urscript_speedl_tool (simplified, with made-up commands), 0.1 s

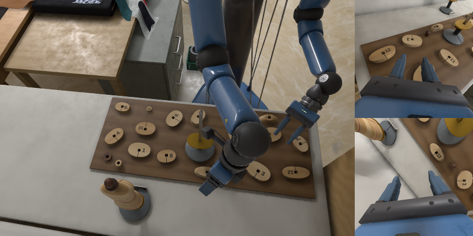R 53 690 179, -30 95 -12, 59 28 76, 72. L 315 811 356, -60 55 -59, -69 2 72, 41. Base. Camera 891, -6 88 48, 100 6 0

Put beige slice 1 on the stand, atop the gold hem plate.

right: speedl(in_tool([0.119, -0.109, -0.008, -0.52, -0.41, 1.47]), a=5)
right: rq_move(59)
left: speedl(in_tool([0.000, 0.000, 0.000, 0.00, 0.00, 0.00]), a=5)
left: rq_move(144)
set_base([0.000, 0.000, 0.00])
